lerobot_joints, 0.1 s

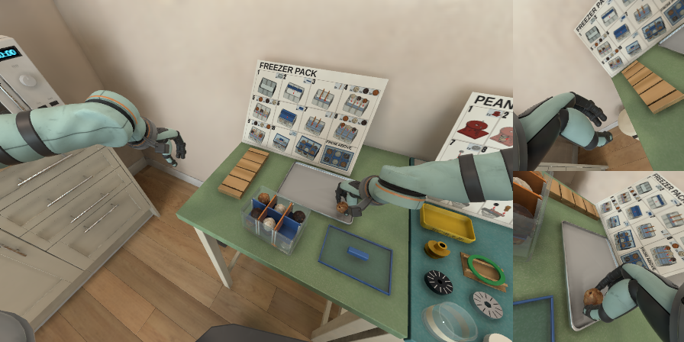R joints 110 60 -121 116 -139 40 -109, 491 -148 32, -8 -3 -100, 92 38 -8, 15, tips 12 20 105, 13 60 105, 5 37 58. L joints 64 92 -51 125 88 -76 79, 483 302 152, 1 0 -100, -100 1 -1, 18, tips 12 -24 105, 20 -54 105, 6 -55 105. Torso joints 235. Base. Camera 149 17 500, 67 15 -72, 19 -98 -3
{"right_j1.pos": 110.5, "right_j2.pos": 59.6, "right_j3.pos": -121.3, "right_j4.pos": 116.1, "right_j5.pos": -139.0, "right_j6.pos": 40.3, "right_j7.pos": -109.3, "right_grip.pos": 19, "right_thumb_x.pos": 12.5, "right_thumb_y.pos": 20.4, "right_thumb_z.pos": 104.8, "right_index_x.pos": 12.7, "right_index_y.pos": 59.6, "right_index_z.pos": 105.1, "right_middle_x.pos": 5.5, "right_middle_y.pos": 37.1, "right_middle_z.pos": 58.1, "left_j1.pos": 64.5, "left_j2.pos": 91.8, "left_j3.pos": -51.5, "left_j4.pos": 124.9, "left_j5.pos": 88.1, "left_j6.pos": -75.7, "left_j7.pos": 79.2, "left_grip.pos": 22, "left_thumb_x.pos": 12.4, "left_thumb_y.pos": -24.2, "left_thumb_z.pos": 104.5, "left_index_x.pos": 20.1, "left_index_y.pos": -54.1, "left_index_z.pos": 105.4, "left_middle_x.pos": 5.8, "left_middle_y.pos": -54.7, "left_middle_z.pos": 105.4, "t1.pos": 234.5, "forward.pos": 0.0, "left.pos": 0.0, "turn_left.pos": 0.0}

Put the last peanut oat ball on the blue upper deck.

{"right_j1.pos": 116.1, "right_j2.pos": 60.1, "right_j3.pos": -122.7, "right_j4.pos": 118.3, "right_j5.pos": -134.2, "right_j6.pos": 40.6, "right_j7.pos": -110.6, "right_grip.pos": 1, "right_thumb_x.pos": 12.5, "right_thumb_y.pos": 26.5, "right_thumb_z.pos": 103.8, "right_index_x.pos": 12.9, "right_index_y.pos": 54.0, "right_index_z.pos": 104.3, "right_middle_x.pos": 5.4, "right_middle_y.pos": 37.0, "right_middle_z.pos": 56.7, "left_j1.pos": 64.4, "left_j2.pos": 91.8, "left_j3.pos": -51.5, "left_j4.pos": 124.9, "left_j5.pos": 88.0, "left_j6.pos": -75.6, "left_j7.pos": 79.2, "left_grip.pos": 22, "left_thumb_x.pos": 12.3, "left_thumb_y.pos": -24.3, "left_thumb_z.pos": 104.5, "left_index_x.pos": 20.1, "left_index_y.pos": -54.0, "left_index_z.pos": 105.4, "left_middle_x.pos": 5.7, "left_middle_y.pos": -54.9, "left_middle_z.pos": 105.5, "t1.pos": 234.8, "forward.pos": 0.0, "left.pos": 0.0, "turn_left.pos": 0.0}
